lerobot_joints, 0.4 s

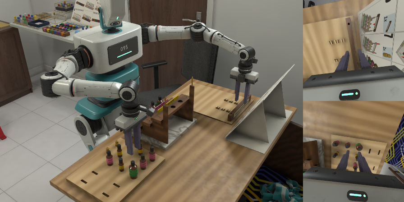R joints 102 51 -99 82 -82 91 -154, 523 -334 135, -1 1 -100, 8 -100 -1, 34. L joints 97 31 -116 42 111 -81 102, 619 367 72, 0 0 -100, 100 7 0, 36. Torso joints 343. Base. Camera 1242 -1005 922, -58 64 -51, 75 66 -3
{"right_j1.pos": 101.8, "right_j2.pos": 51.3, "right_j3.pos": -99.3, "right_j4.pos": 82.3, "right_j5.pos": -82.2, "right_j6.pos": 91.0, "right_j7.pos": -154.1, "right_grip.pos": 26, "left_j1.pos": 97.4, "left_j2.pos": 31.2, "left_j3.pos": -115.8, "left_j4.pos": 42.1, "left_j5.pos": 110.5, "left_j6.pos": -80.5, "left_j7.pos": 101.6, "left_grip.pos": 28, "t1.pos": 342.9, "forward.pos": 0.0, "left.pos": 0.0, "turn_left.pos": 0.0}

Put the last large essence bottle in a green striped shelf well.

{"right_j1.pos": 99.8, "right_j2.pos": 50.9, "right_j3.pos": -99.6, "right_j4.pos": 76.6, "right_j5.pos": -83.6, "right_j6.pos": 89.4, "right_j7.pos": -159.4, "right_grip.pos": 26, "left_j1.pos": 97.4, "left_j2.pos": 31.3, "left_j3.pos": -115.8, "left_j4.pos": 42.1, "left_j5.pos": 110.5, "left_j6.pos": -80.6, "left_j7.pos": 101.6, "left_grip.pos": 28, "t1.pos": 342.9, "forward.pos": 0.0, "left.pos": 0.0, "turn_left.pos": 0.0}
